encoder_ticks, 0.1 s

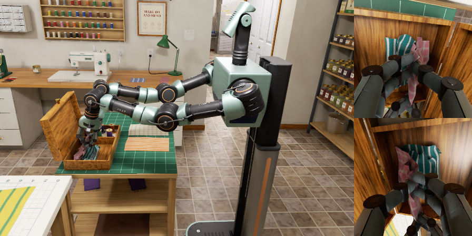R joints 64 -16 39 -4 -87 -164, 732 -46 964, 27 12 -96, -96 7 -26, 0, tips 0 -5 147, 12 7 148, -12 7 147. L joints 64 -17 40 -5 -88 -163, 730 48 964, 27 -10 -96, 96 8 26, 0, tips 0 4 146, 12 -7 148, -12 -6 147. Torso joints 700. Base. Camera 411 1182 1582, -7 -92 -40, -100 6 3
2780,1864,2492,2007,1055,186,0,0,-5,147,12,7,148,-12,7,147,2774,1859,2503,1986,1049,193,0,0,4,146,12,-7,148,-12,-6,147,700,0,0,2048

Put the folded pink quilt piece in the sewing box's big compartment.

2764,1860,2503,1998,1036,194,0,0,12,138,12,-6,141,-12,-7,142,2766,1857,2499,1984,1030,195,0,0,-11,138,12,6,142,-12,6,142,700,0,0,2048
